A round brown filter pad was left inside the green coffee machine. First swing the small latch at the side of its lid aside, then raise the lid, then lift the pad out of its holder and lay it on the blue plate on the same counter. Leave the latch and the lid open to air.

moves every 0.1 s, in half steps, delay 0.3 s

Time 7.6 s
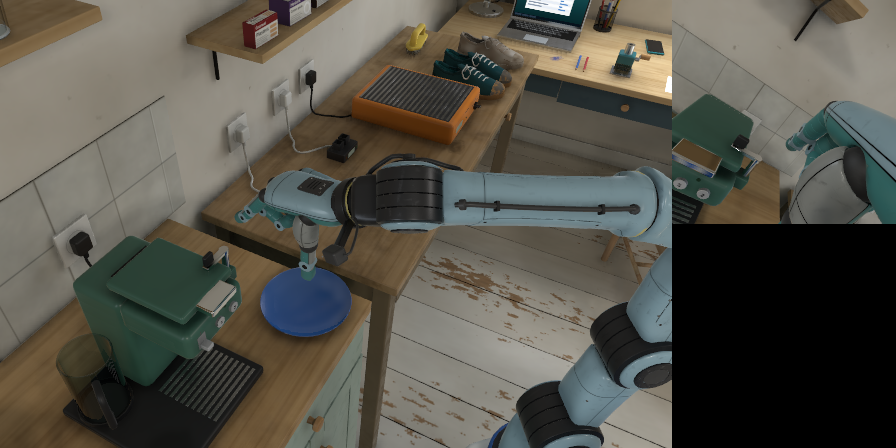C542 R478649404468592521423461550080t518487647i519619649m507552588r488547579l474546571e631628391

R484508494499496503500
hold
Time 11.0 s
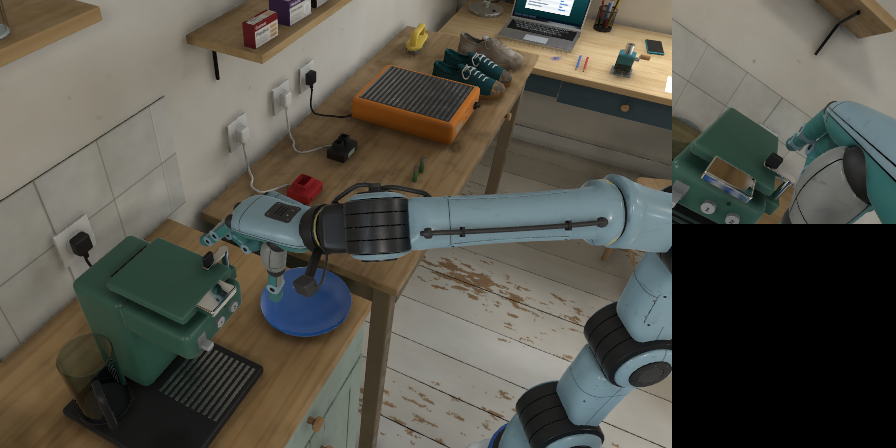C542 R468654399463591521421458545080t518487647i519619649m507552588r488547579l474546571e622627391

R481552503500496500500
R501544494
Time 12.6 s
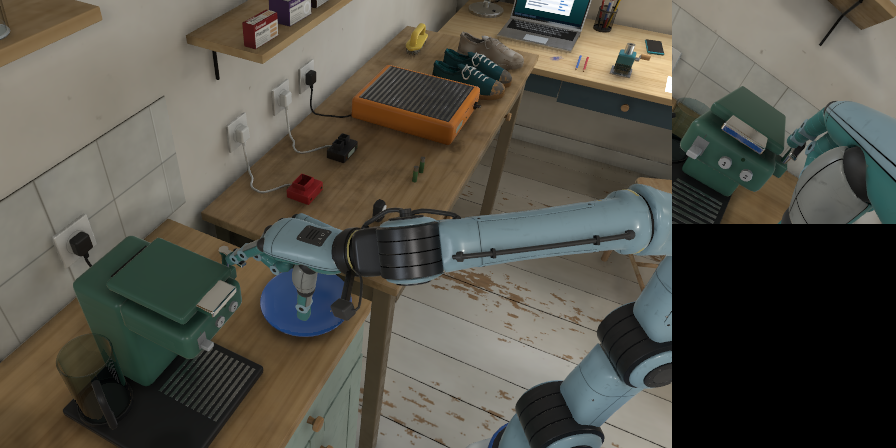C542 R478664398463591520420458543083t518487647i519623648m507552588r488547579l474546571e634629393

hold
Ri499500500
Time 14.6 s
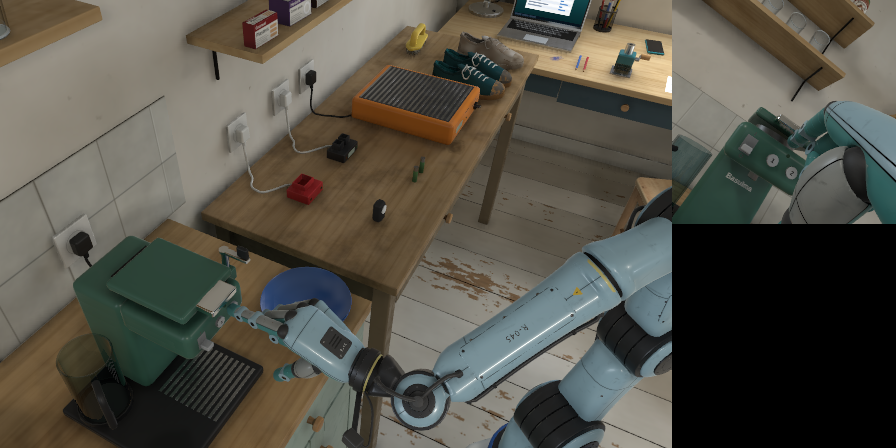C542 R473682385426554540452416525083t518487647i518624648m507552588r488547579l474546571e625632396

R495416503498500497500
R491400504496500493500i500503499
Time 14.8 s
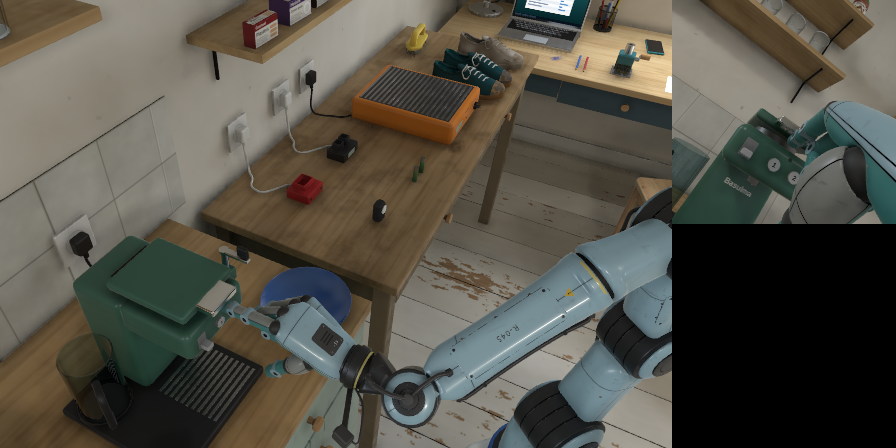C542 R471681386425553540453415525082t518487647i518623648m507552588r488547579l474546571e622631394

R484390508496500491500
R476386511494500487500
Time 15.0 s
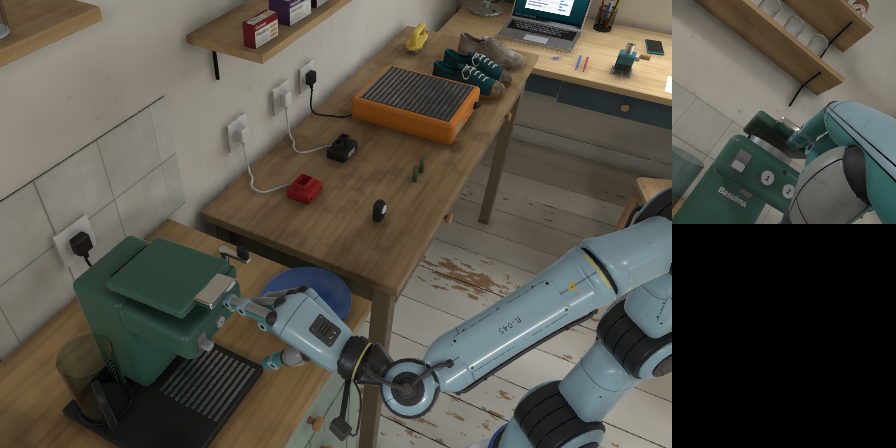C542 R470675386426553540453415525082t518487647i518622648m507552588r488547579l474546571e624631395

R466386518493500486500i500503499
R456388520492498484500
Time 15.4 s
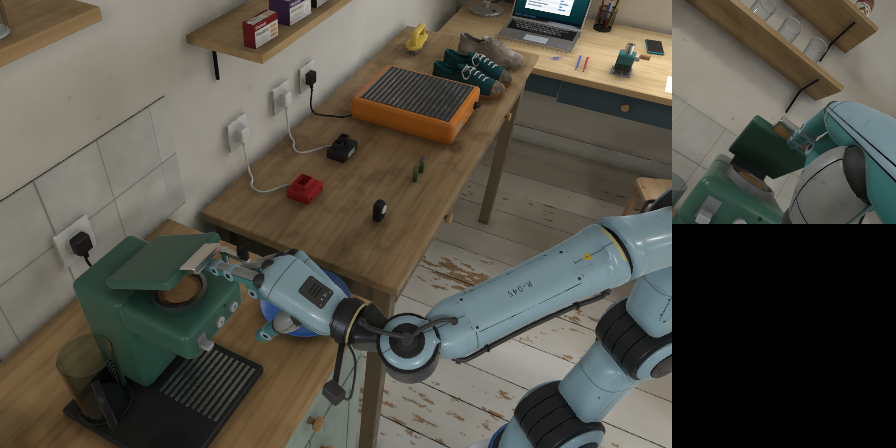C542 R467658388429559539448419528082t518487647i518623648m507552588r488547579l474546571e627630395

R428410536493500486500
R422420538493500486500
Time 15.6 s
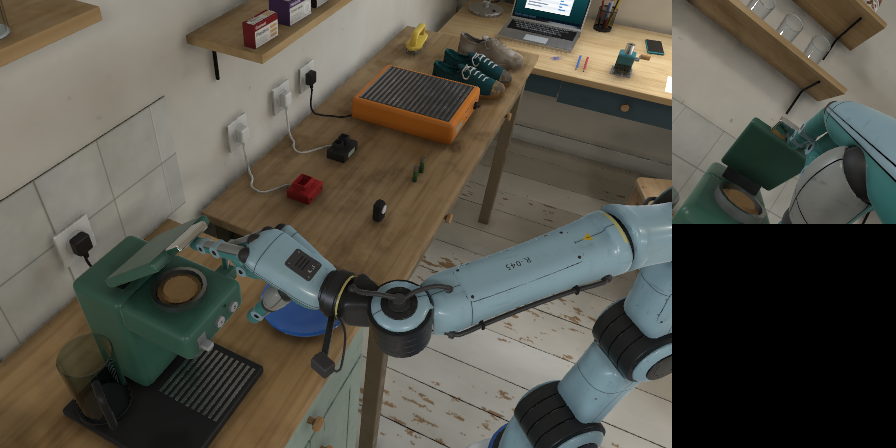C542 R464649390432564537444423530082t518487647i518623648m507552588r488547579l474546571e626629395

R420434539493500486500
R424448537492500488500i500504498
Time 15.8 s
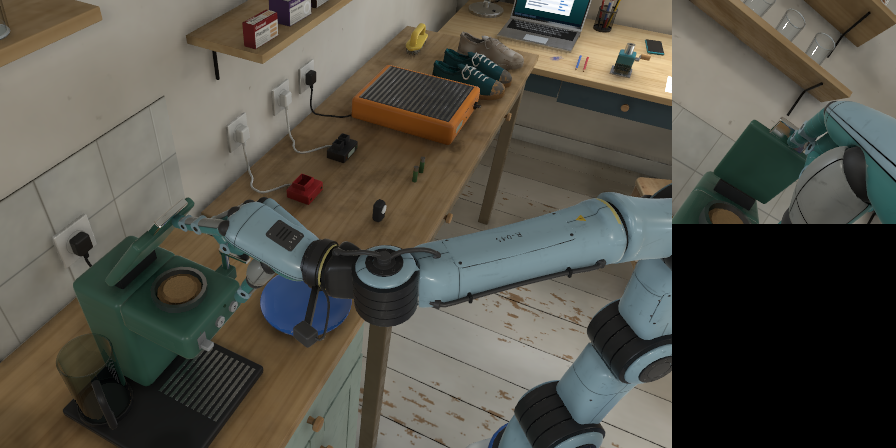C542 R459642392435568535440426532083t518487647i518624648m507552588r488547579l474546571e623628393

R433462533493500490500
R444474528494500492500
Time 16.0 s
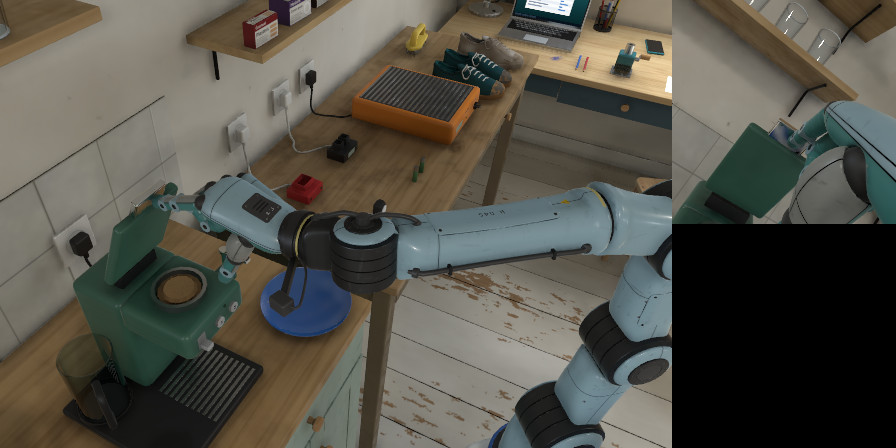C542 R453635396439571534437430533083t518487647i518623648m507552588r488547579l474546571e617627391

R453480524497500492500i500506498
R463486520498500494500i500507497
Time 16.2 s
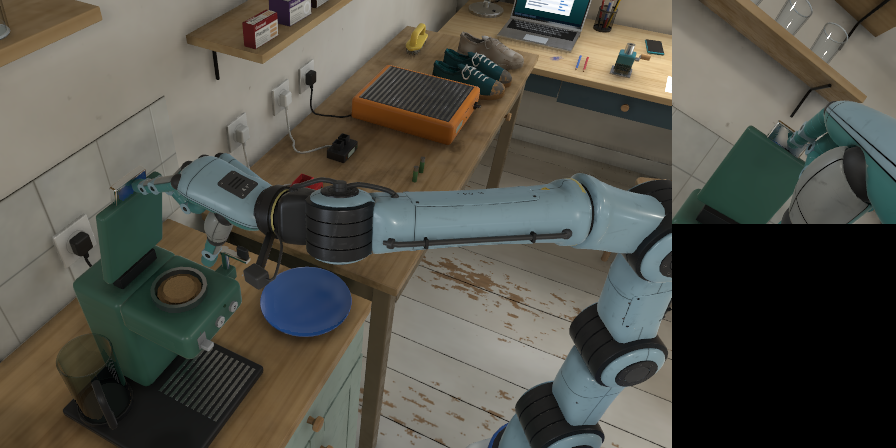C542 R446631399442575532434434535082t518487647i518622648m507552588r488547579l474546571e610626389

R471490515498500497500i500507497
hold
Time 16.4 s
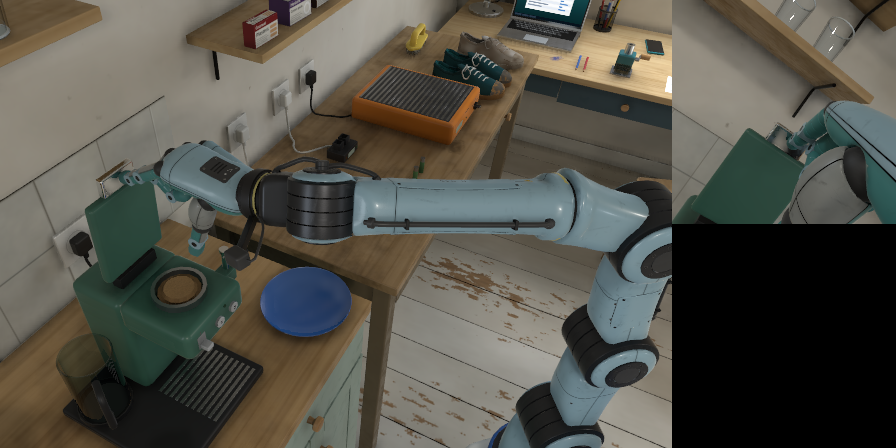C542 R442630401444577530432436536082t518487647i518621649m507552588r488547579l474546571e604626389

hold
R498500501500500500500
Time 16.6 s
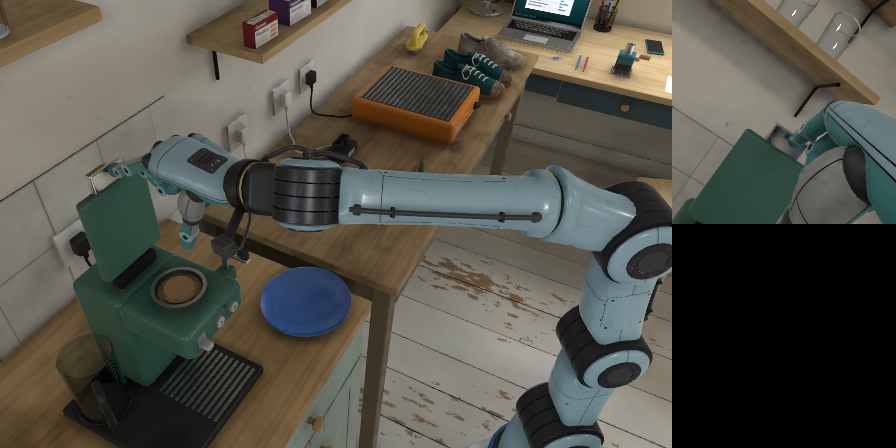C542 R439628403445578530431438537083t518487647i518624648m507552588r488547579l474546571e600626388

Ri500506498
hold
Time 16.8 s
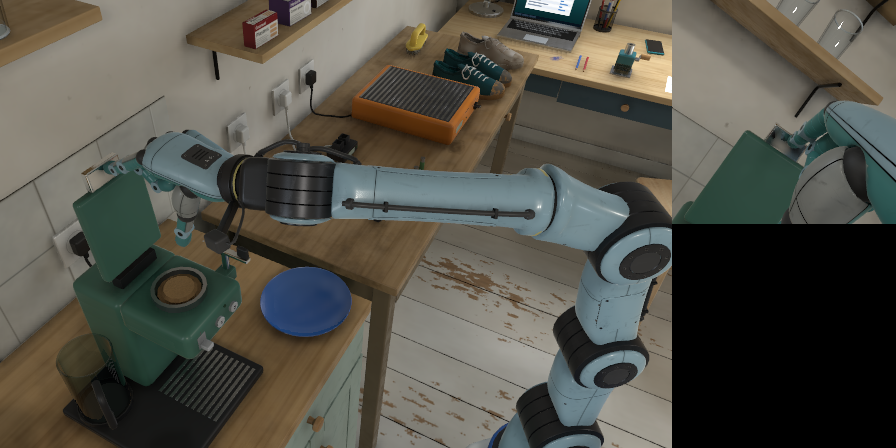C542 R438628403445578529431438537083t518487647i518623648m507552588r488547579l474546571e598626388

R502502499499500498500t500502500i499500500
R507508496497500492500t500505501i500492502
R512518492493500486500t500508501i500487503
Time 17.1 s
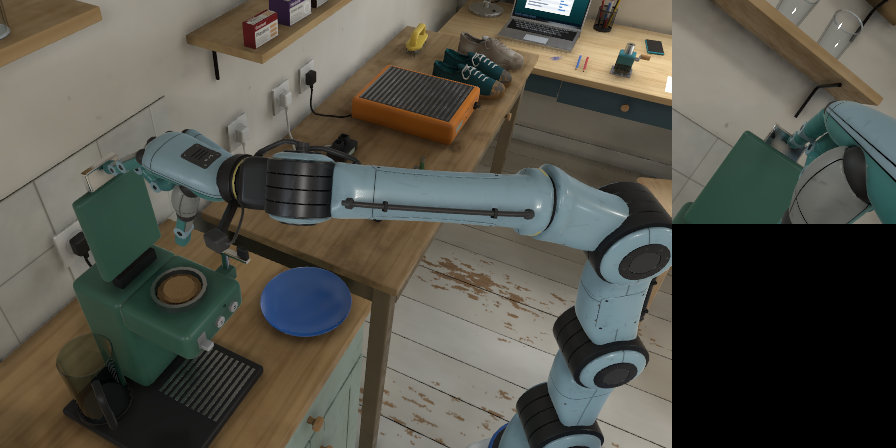C542 R438628403445578529431438537083t518487647i518624648m507552588r488547579l474546571e598626388

R514528488490500478500t500509501i500489502
R515534487488500475500t500511500i500490500
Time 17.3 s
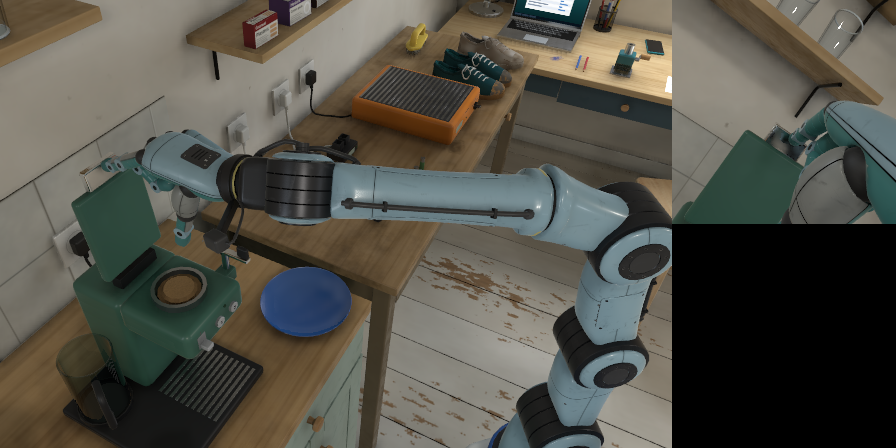C542 R438628403446579529431438537084t518488647i518627647m507552588r488547579l474546571e598626388

R514538488485500471500t500511500i500490500
R512536492484500470500t500511500i500490500
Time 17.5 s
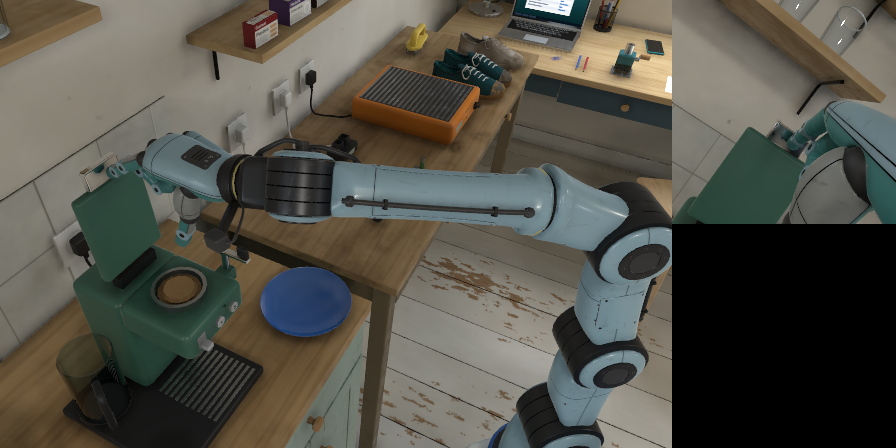C542 R439629403448581528429441538075t518492648i518618649m507552588r488547579l474546571e598626388

R507538496484500470500t500510500i500491500
R502538496484500470500t500511500i500490500
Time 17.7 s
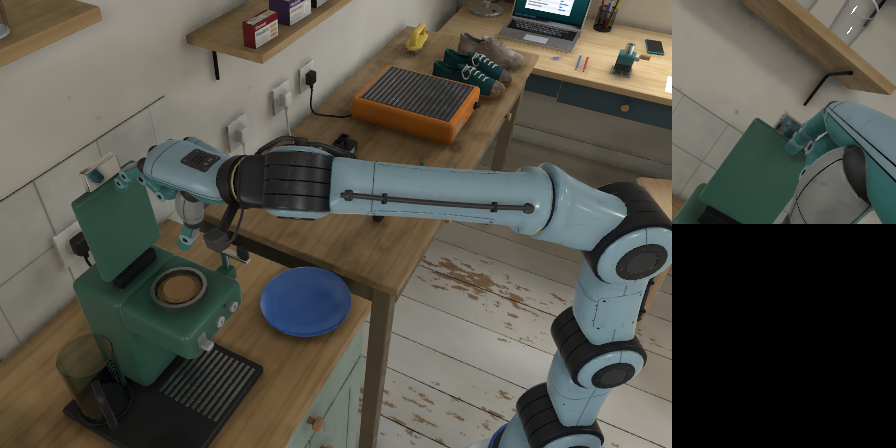C542 R440633402454585525425447540066t518499648i518612650m507552588r488547579l474546571e597626388

R501538497484500470500t500510500i500490500
R499536498484500470500t500510500i500490500
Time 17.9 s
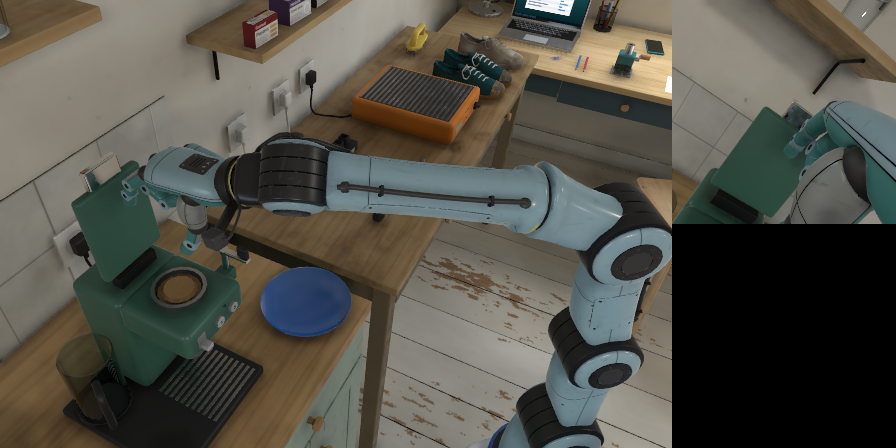C542 R441636401461589521421455542055t518505648i518605650m507552588r488547579l474546571e595626388

R498538501486500468500t500502500i500496500r500501499
R498540501486500468500t501517498i502482497m500500497r500501497l501501498
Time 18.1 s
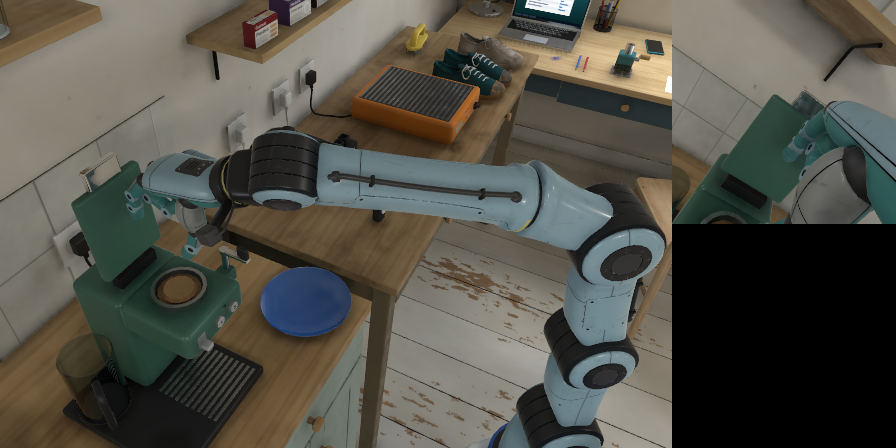C542 R442639400468593517418464544046t518512648i518599649m507552588r488547579l474546571e592627388

R498546501485500471500t500499500i500497500m500501500r500501500l501500500
R498550501488500475500t500501500m500500501r500500501
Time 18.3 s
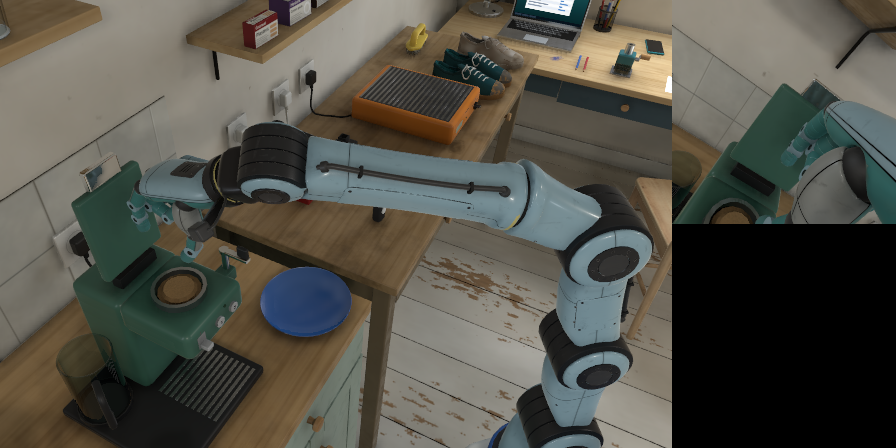C542 R442642400476596513415473546037t518518648i518593650m507552588r488547579l474546571e588627388

R498550501489500481500t499496501m500500502
R498548501493500486500
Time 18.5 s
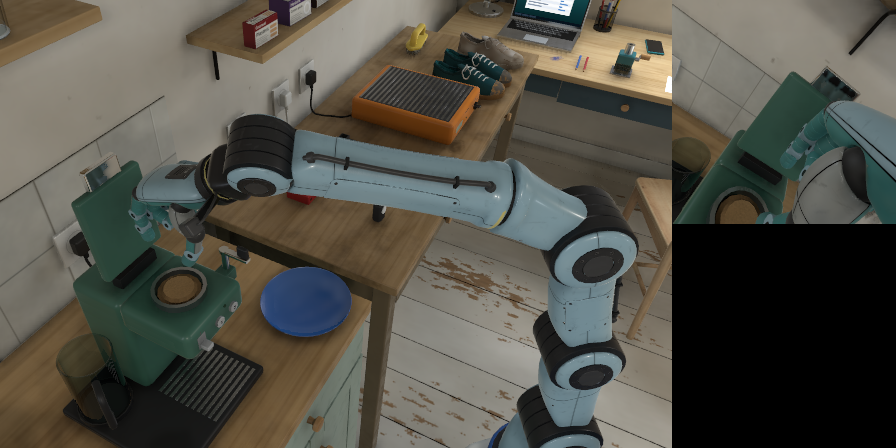C542 R443646400485598509413482547031t518521648i518588649m507552588r488548578l475547571e583628388

R500544500495500489500
R500540500
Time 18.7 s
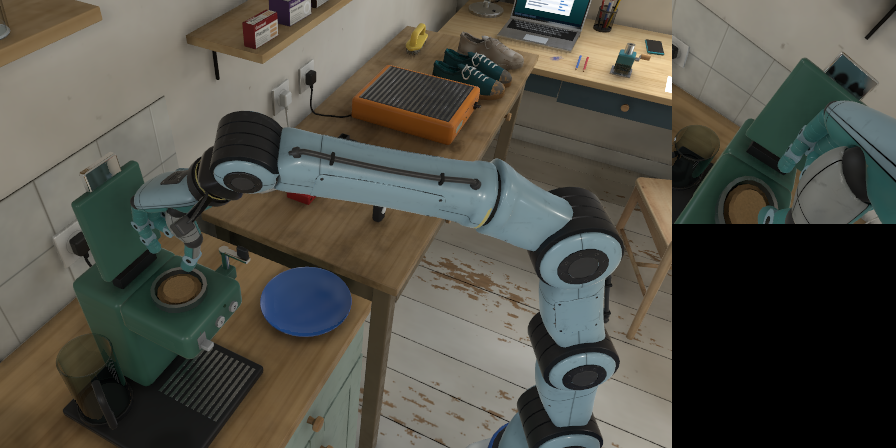C542 R443650400492600505412491547028t518523648i518586649m507552588r488548578l475547571e580629389

R500526500
R500514500499500498500
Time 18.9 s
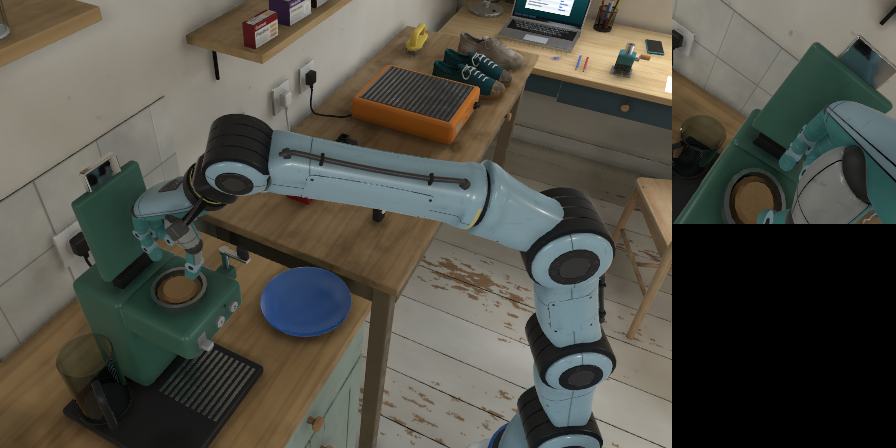C542 R443654400497600502412496548030t518523648i518588650m507552589r488548579l475546571e578630389

hold
hold
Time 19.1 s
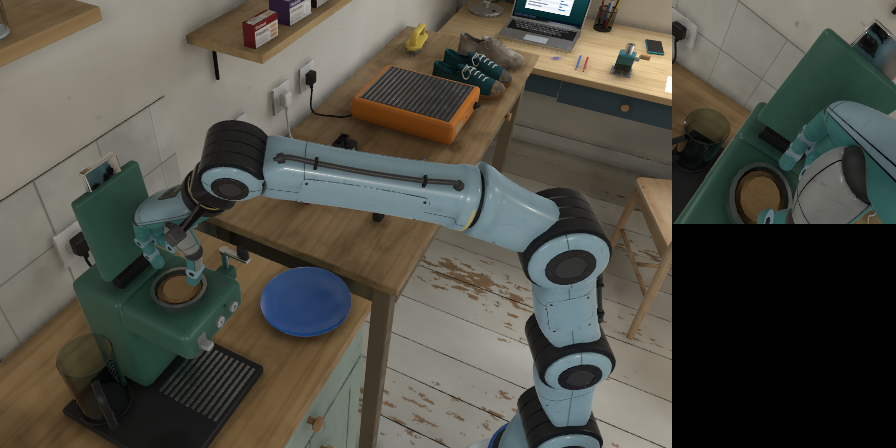C542 R443658400499600501412499548029t518523648i518588650m507552589r488548579l475546571e577630389

hold
hold
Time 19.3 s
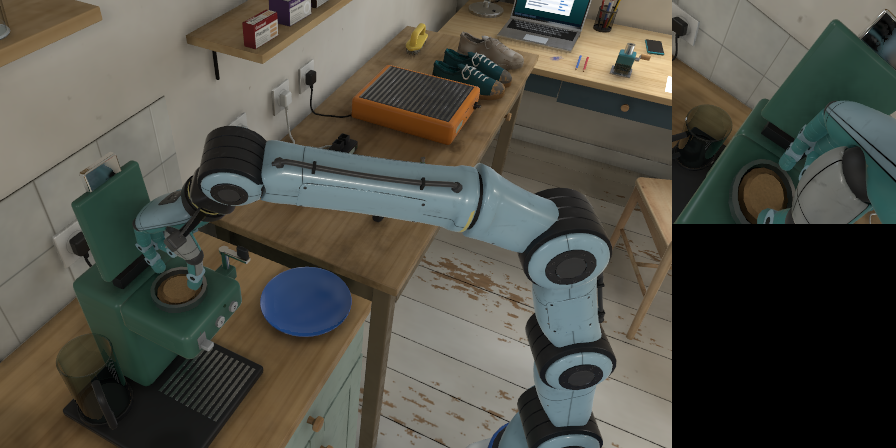C542 R443659400500600501412499548029t518523648i518588650m507552589r488548579l475546571e577630389

R500508500
R500518500500498500500
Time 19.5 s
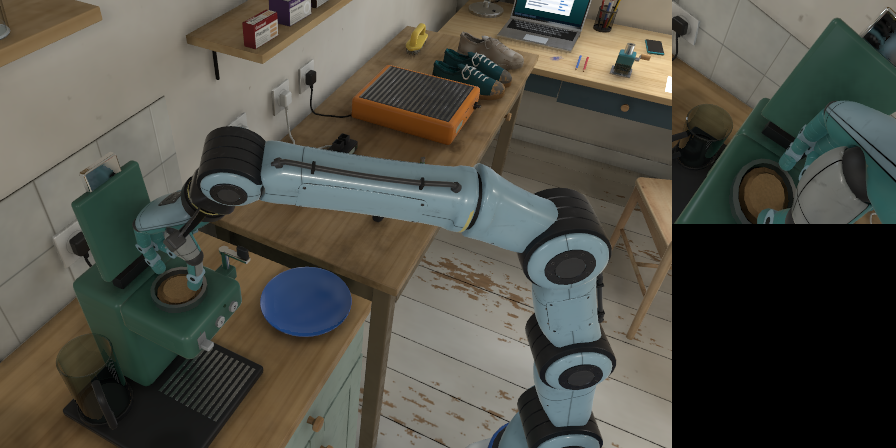C542 R443659400500600500412500548029t518523648i518588650m507552589r488548579l475546571e577630389

R500524500
R500522500
R500520500
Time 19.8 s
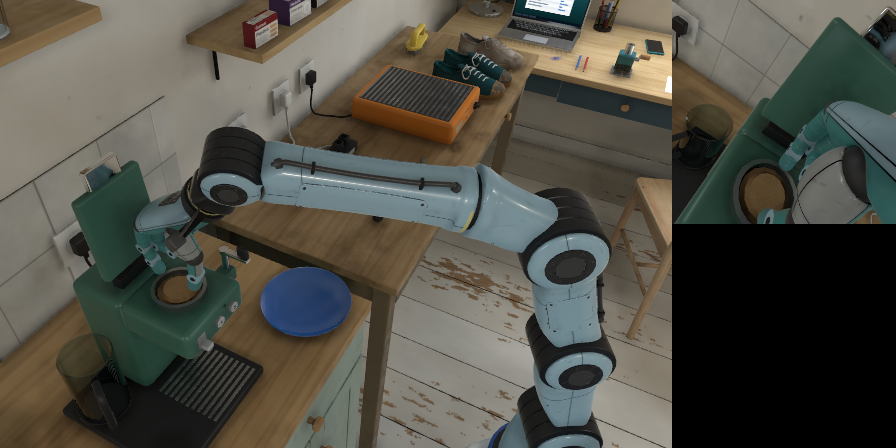C542 R443660400500600500412500547029t518523648i518588650m507552589r488548579l475546571e577630389

R500518500
hold
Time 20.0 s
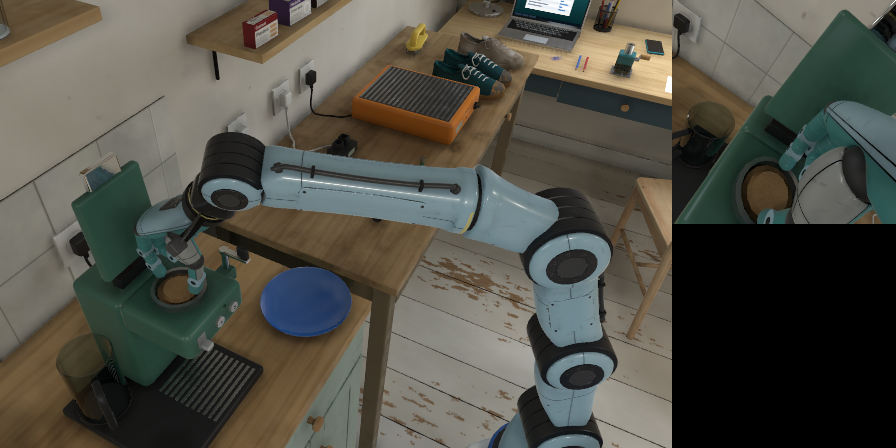C542 R443662400500600500412500547029t518523648i518588650m507552589r488548579l475546571e578630389

hold
hold
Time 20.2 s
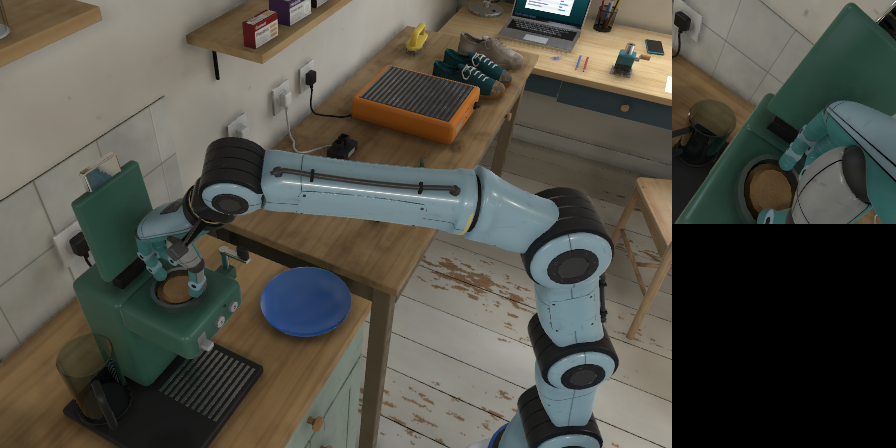C542 R443664400500600500412500547029t518523648i518588650m507552589r488548579l475546571e578630389

Rt501504500i500497500
Rt501505500i500494500
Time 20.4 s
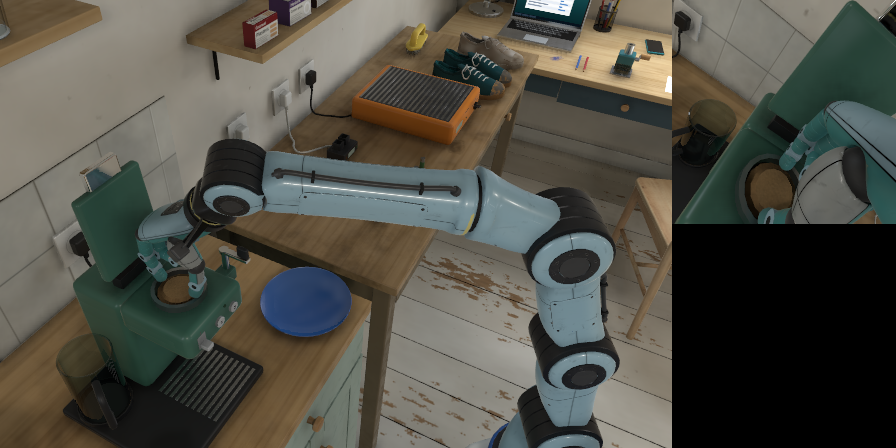C542 R443664400500600500412500547028t518524648i518588650m507552589r488548579l475546571e578630389

Rt500505500
Rt500506499i500495499m500500499r500500499l500500499
R500508500499500498500t501509498i501492498m500500496r500500496l500500497
hold
Rm500500496r500500496l501500497
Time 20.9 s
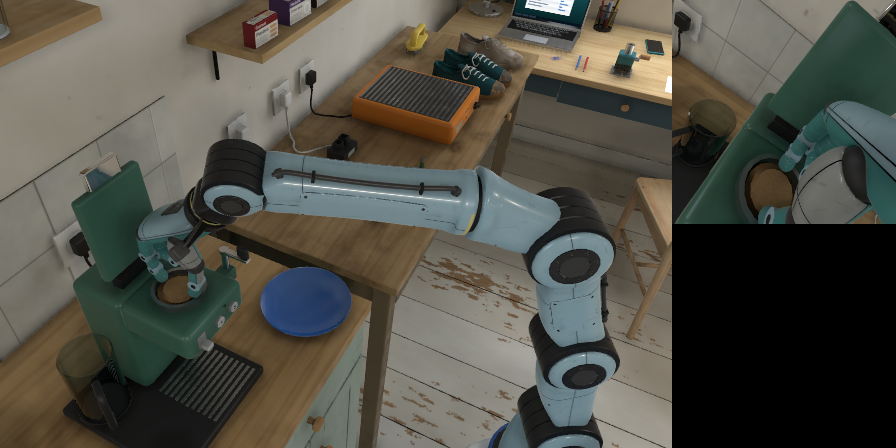C542 R443664400500600500412499547026t518526649i518587650m507552588r488548579l475546571e578630389

Rm500500496r500500497l501501497
hold
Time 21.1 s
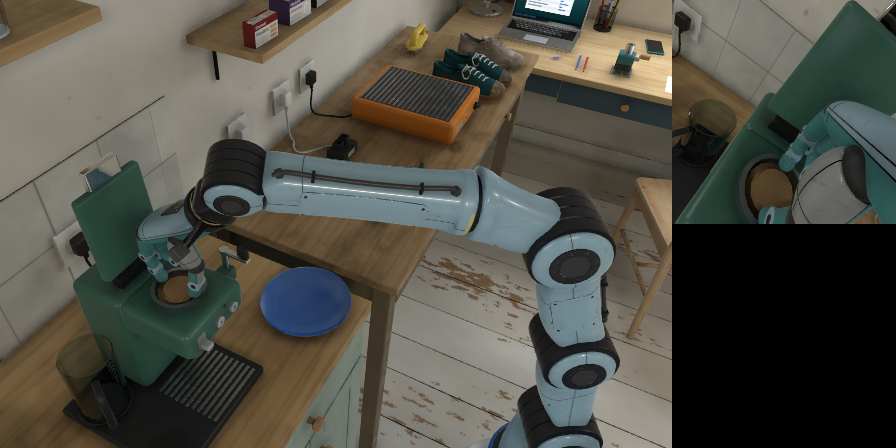C542 R443664399500600500412500547026t518526648i518587649m507552586r488548577l475546569e578630389

Rm500500496r500500497l500501497
Rm500500496r500501497l500500497
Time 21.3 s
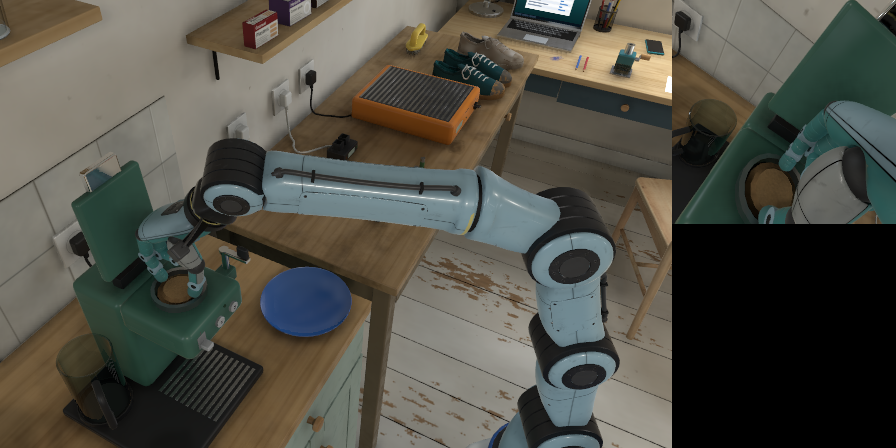C542 R443664400500600500412500547026t518526648i518587649m507552584r488548575l475546568e578630389

R500500500
R500486500m500501497r500501498l500501498
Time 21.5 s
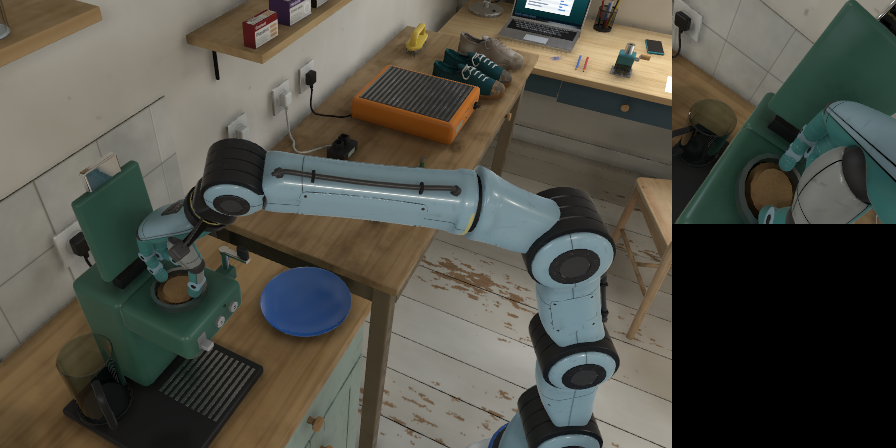C542 R443664400500600500412500547026t518526648i518587649m507552582r488548573l475547566e578630389

R500464500
R500442500500502500500r499501498
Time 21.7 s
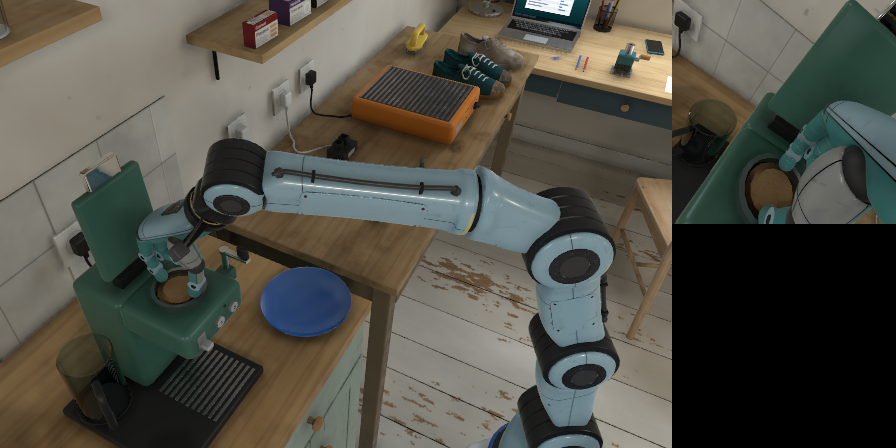C542 R443664400500600500412500547026t518526648i518587649m507552579r488548571l475548564e578630389

R505424511
R512414533
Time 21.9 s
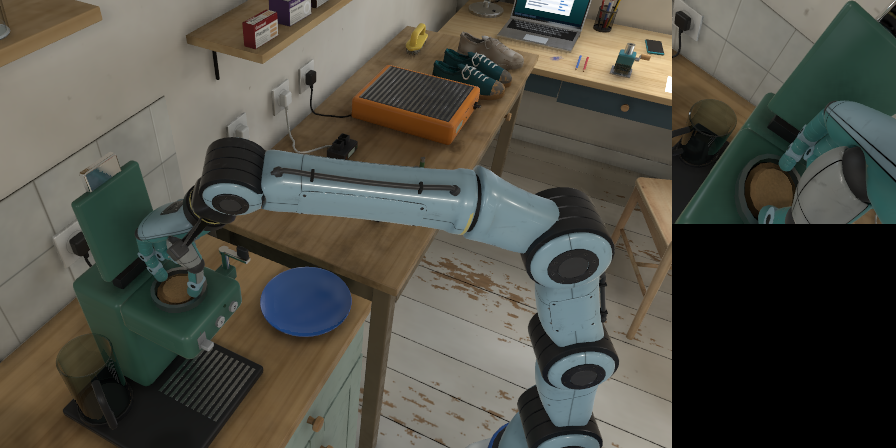C542 R443663400500600500412500547026t518526648i518587649m507552577r488549570l474548563e578630389

R526424564
R540452599
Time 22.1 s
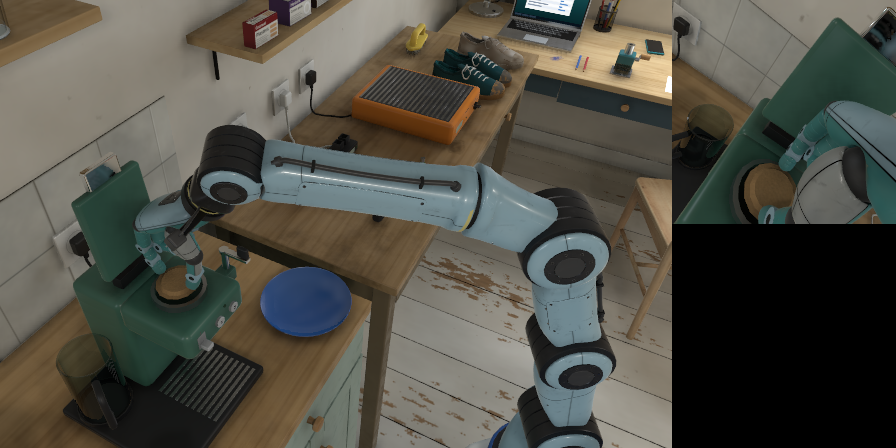C542 R443658400500600500412500547026t518526648i518587649m507553577r488549569l474549562e577630389

R551484620
R561502630
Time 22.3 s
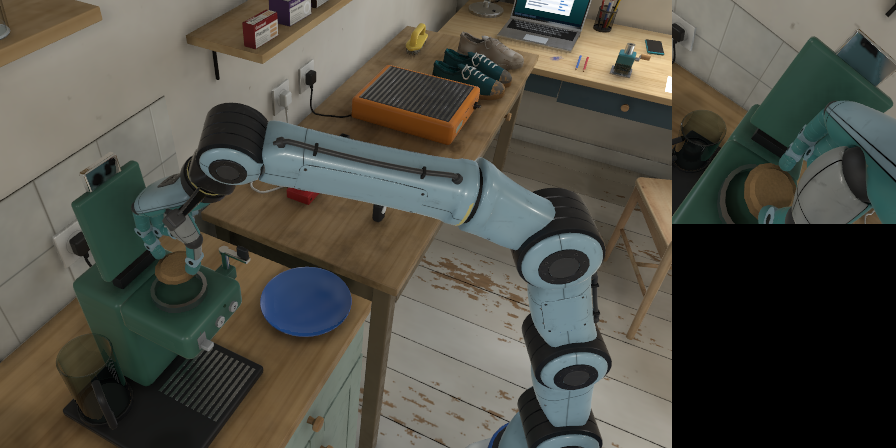C542 R444651402500600500412500547026t518526648i518587649m507553577r488549569l474549562e576630390

R573518622
R587532605
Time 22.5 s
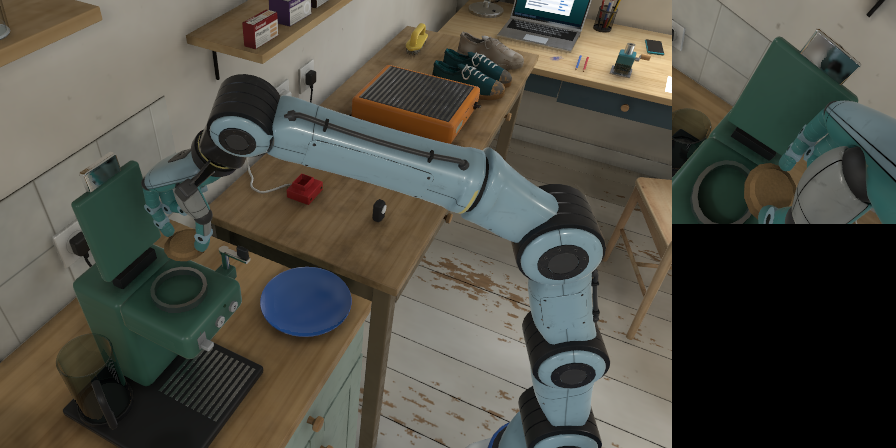C542 R447647410500600500412500547026t518526648i518587649m507553577r488549569l474549562e576630391

R602550583
R614562563
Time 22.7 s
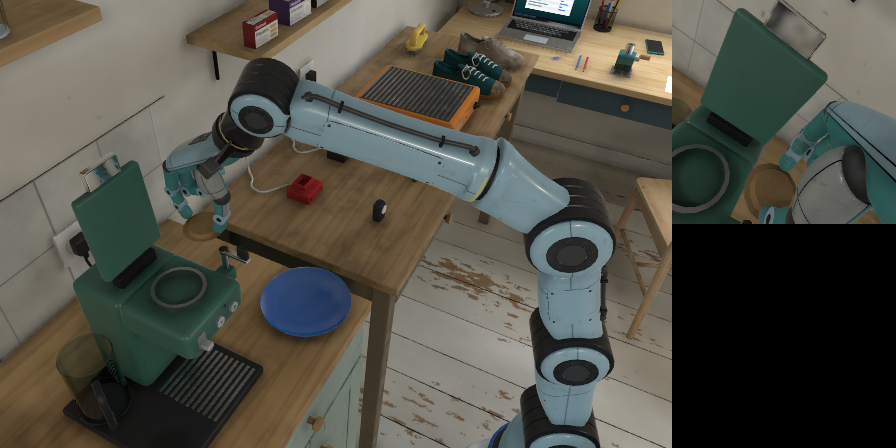C542 R453648421500600499412500547026t518526648i518587649m507553577r488549569l474549562e581629394

R618572551
R617580542
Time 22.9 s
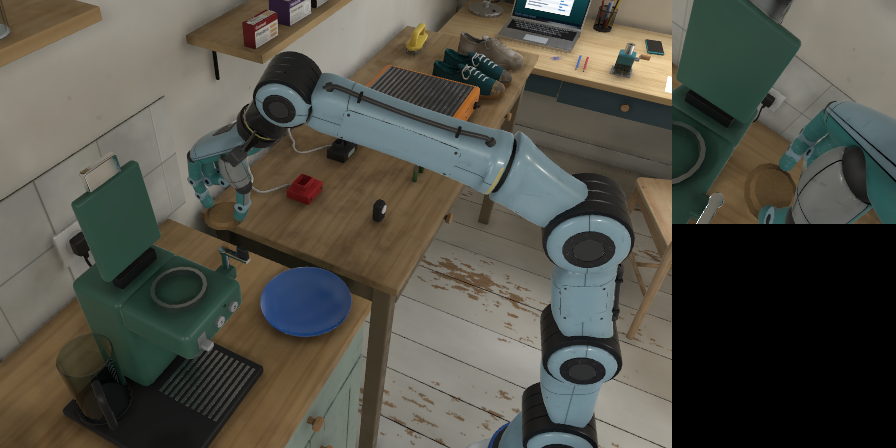C542 R460651430500600499412500547026t518526648i518587649m507553577r488549569l474549562e587628395

R607592537
R592606532
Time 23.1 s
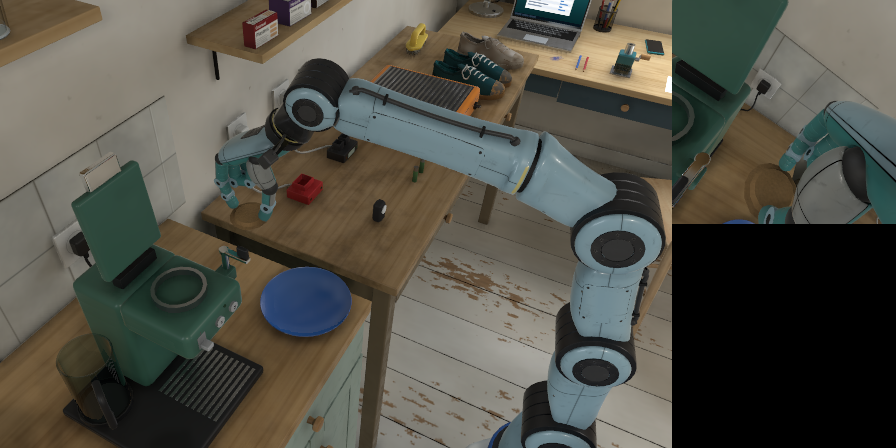C542 R470656434500600499412500547026t518526648i518587649m507553577r488549569l474549562e597626393

R569620528
R546632525
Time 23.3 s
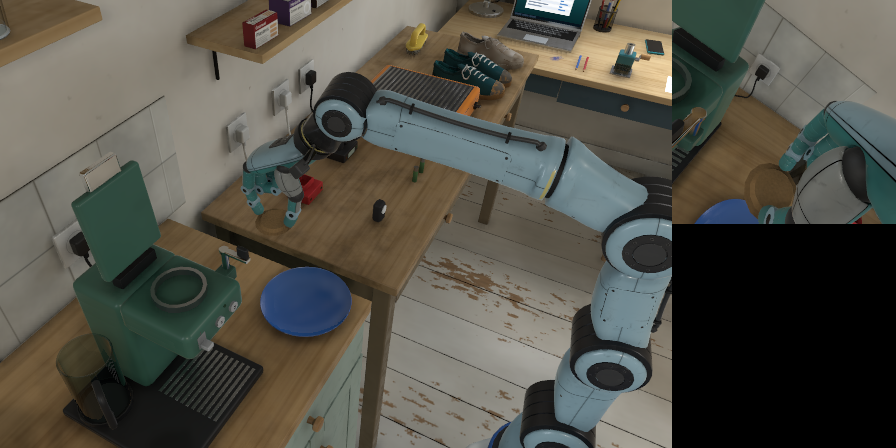C542 R479662438500600499412500547026t518526648i518587649m507553577r488549569l474549562e606626391

R525640519
R510646515
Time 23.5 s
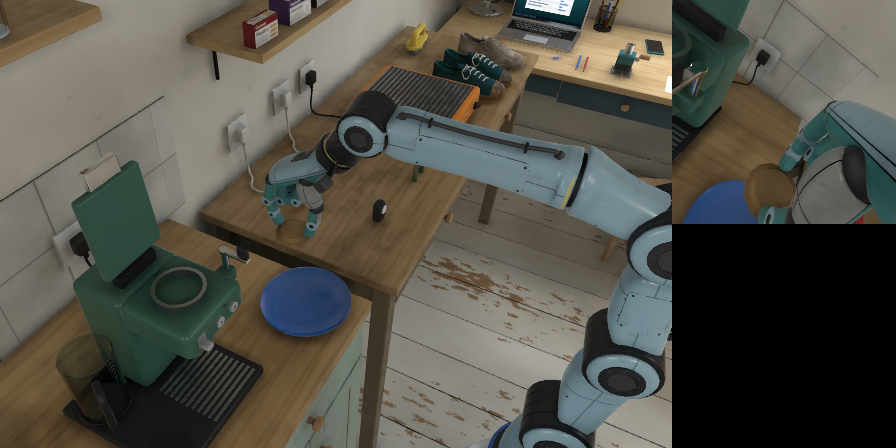C542 R487671440500600500412500547026t518526648i518587649m507553577r488549569l474549562e614626388

R502646513
R499642513
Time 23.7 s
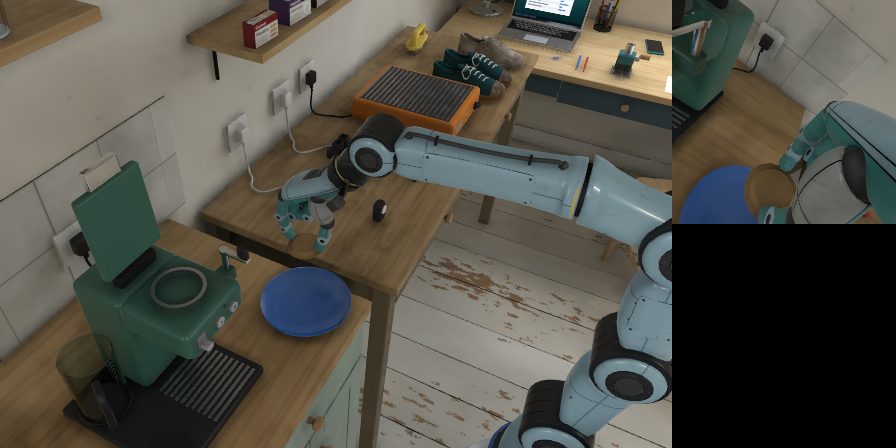C542 R490682442500600500412500547026t518526648i518587649m507553577r488549569l474549562e618626386

R499624510
R498600508
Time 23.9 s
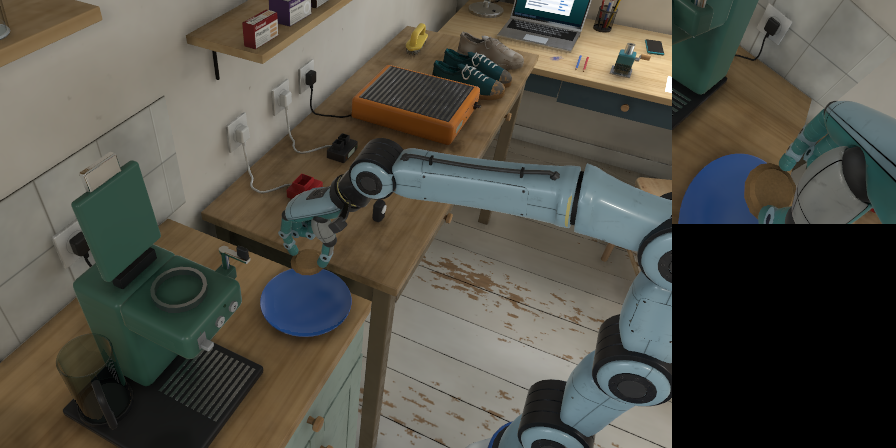C542 R491694443500600500412500547026t518526648i518587649m507553577r488549569l474549562e618627386

R499566503
R499536503
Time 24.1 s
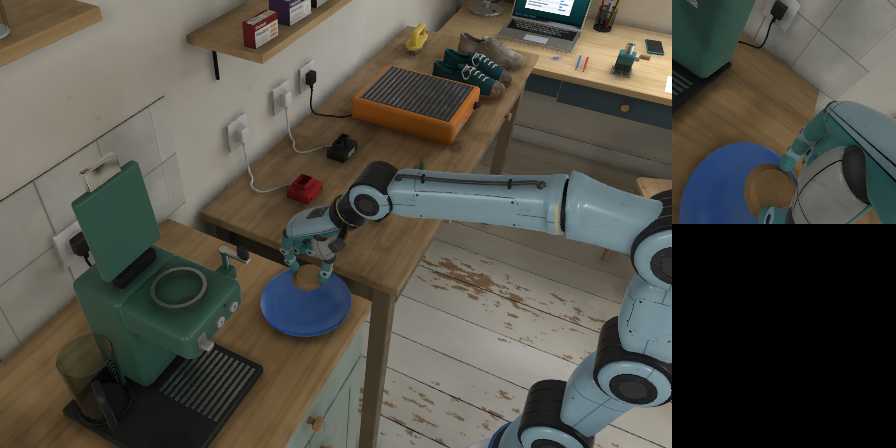C542 R491706444500600500412501547026t518526648i518587649m507553577r488549569l474549562e616627386

hold
R500504500
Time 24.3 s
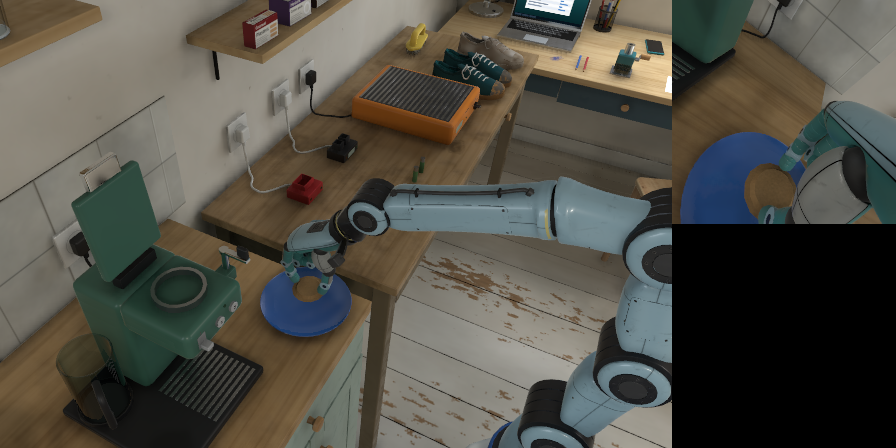C542 R491714445500600500412501547026t518526648i518587649m507553577r488549569l474549562e614628387

hold
hold
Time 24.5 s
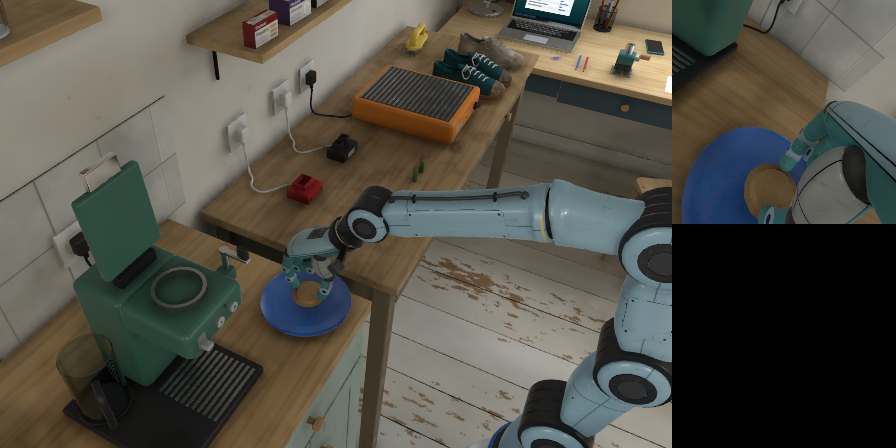C542 R491717445500600500412500547026t518526648i518587649m507553577r488549569l474549562e613628388

R497516502
R493532504
R492542506
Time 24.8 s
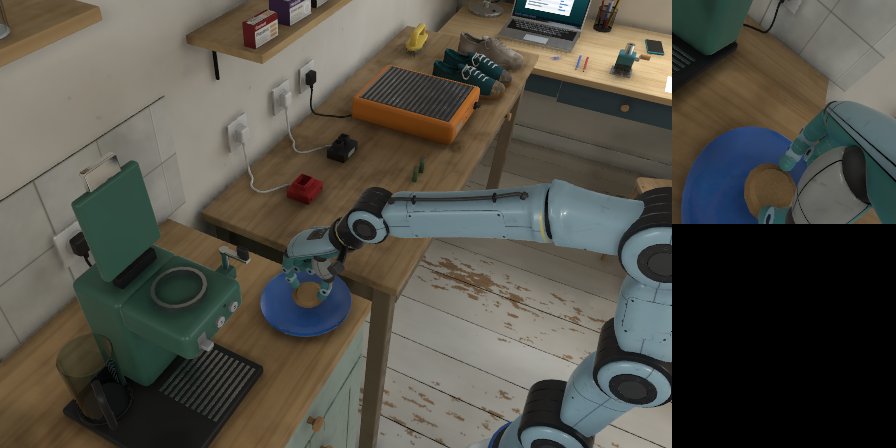C542 R491717445500600500412500547026t518526648i518587649m507553577r488549569l474549562e613628388

R495536503
R498528501
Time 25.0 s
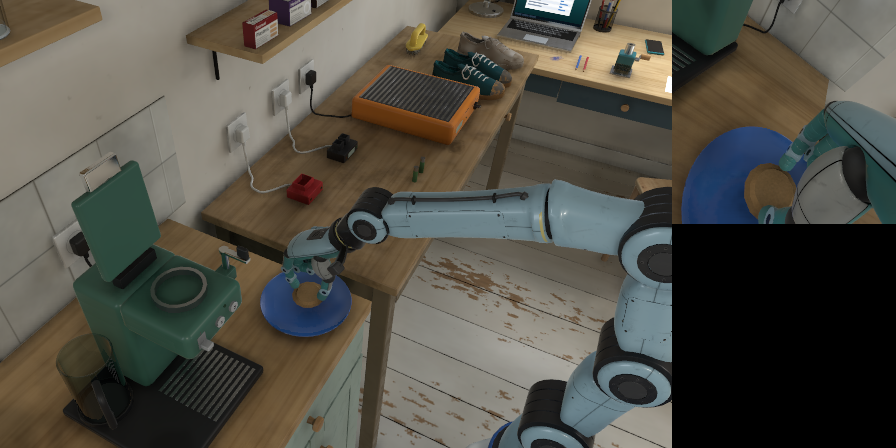C542 R491718445500600500412500547026t518526648i518587649m507553577r488549569l474549562e612628388

R500520500e491494504
R500512500
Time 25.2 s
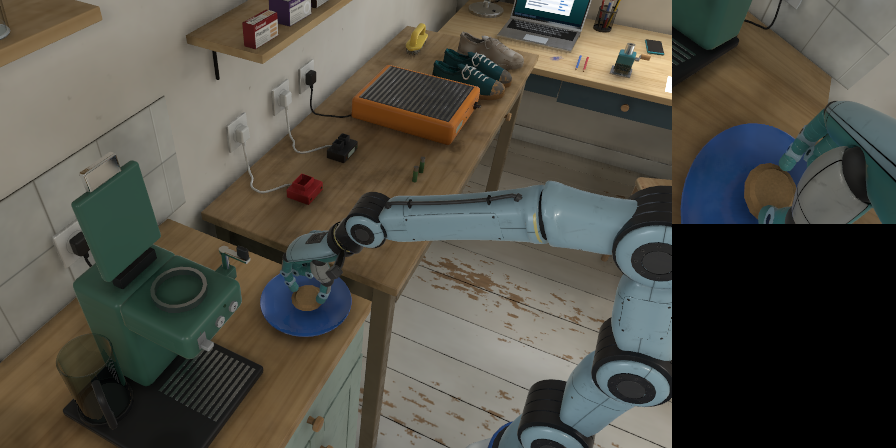C542 R490721446500600500412500547026t518526648i518587649m507553577r488549569l474549562e611628389

hold
hold
